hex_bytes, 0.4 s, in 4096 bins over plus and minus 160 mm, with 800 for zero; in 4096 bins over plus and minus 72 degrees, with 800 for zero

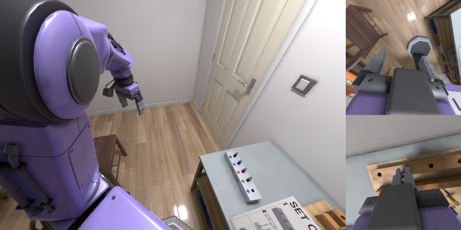R 803 657 -20, 34 94 7, 21 0 -98, 12. L -185 336 412, 0 100 0, 86 0 -51, 94. Base. Camera 758, 0 68 73, 100 0 0

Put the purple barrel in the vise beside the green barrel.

9207B43C3800800800FF7800800800800800800000800800800
